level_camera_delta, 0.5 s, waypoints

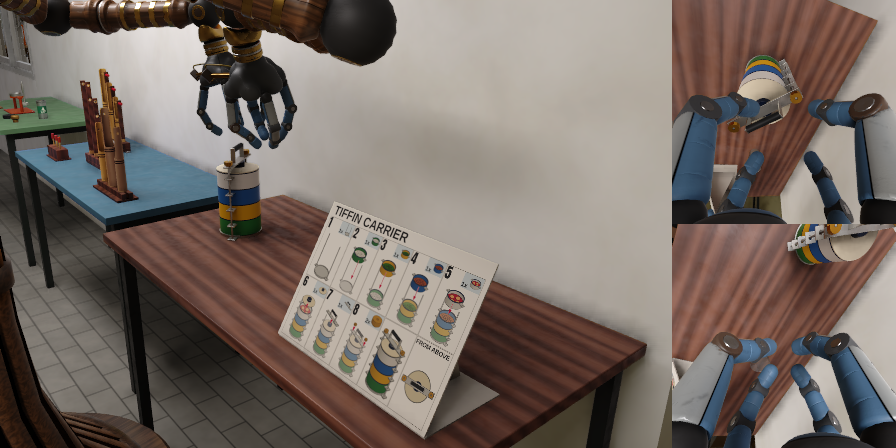R -147 277 1337, 16 96 25, 89 -25 39, 34, tips 0 -27 179, 27 0 179, 0 26 178, -26 1 178. L -251 295 1597, 25 97 -4, -12 7 99, 90, tips 0 55 179, 55 0 179, 0 -55 179, -55 0 179. Base. Camera 581, 0 34 94, 100 0 0

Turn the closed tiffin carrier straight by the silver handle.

R500500500500500500499t500499499i500500500m500500500r500500500 L495494471506529472499t500500500i500500500m500500500r500500500 B500500500
